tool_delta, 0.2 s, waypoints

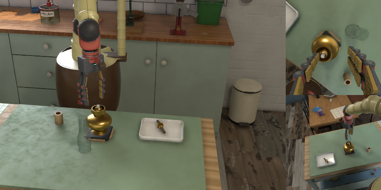R -185 695 1255, 1 100 0, -77 1 -64, 69. Camera 914, 1 48 88, 100 -2 0

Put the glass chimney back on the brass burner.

R525546504500500503491
